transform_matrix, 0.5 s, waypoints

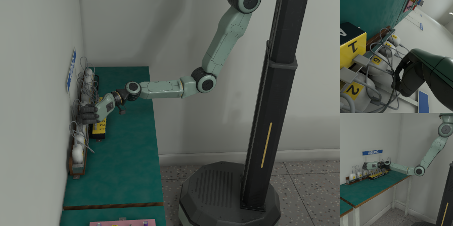R 715 395 139, 97 18 -13, -18 98 2, 0, tips 22 46 129, 25 63 131, 8 53 77, -14 52 68. Base. Camera 147 1732 1114, 11 -82 -56, -99 -15 4
matrix: -0.134 -0.183 0.974 0.715 -0.003 0.983 0.185 0.395 -0.991 0.022 -0.133 0.139; gripper: 0.000; thumb: 0.022 0.046 0.129; index: 0.025 0.063 0.131; middle: 0.008 0.053 0.077; ring: -0.014 0.052 0.068
base: 0.000 0.000 0.000

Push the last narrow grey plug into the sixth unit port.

matrix: -0.138 -0.184 0.973 0.714 -0.005 0.983 0.185 0.395 -0.990 0.021 -0.136 0.130; thumb: 0.023 0.054 0.125; index: 0.027 0.055 0.127; middle: 0.009 0.054 0.076
